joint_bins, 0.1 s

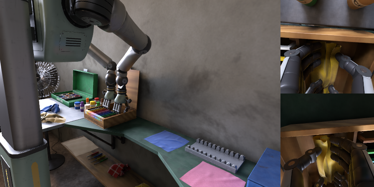R joints 74 -9 -118 62 -60 -3 -11, 486 75 29, 0 1 -100, -100 9 0, 17, tips 0 -21 142, 23 14 145, 0 13 145, -23 13 145. L joints 79 29 -122 87 -53 -8 -37, 497 192 27, 0 0 -100, 100 -9 0, 30, tips 0 27 145, 23 -21 146, 0 -21 146, -23 -21 146. Torso joints 894. Base. Camera -295 -742 454, 74 63 -24, 65 -76 2

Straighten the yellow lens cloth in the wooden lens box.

127 126 128 124 127 131 127 55 128 131 128 128 128 128 128 128 128 128 128 128 128 127 128 126 126 131 128 38 128 122 126 128 130 127 128 130 127 128 130 127 128 128 128 128
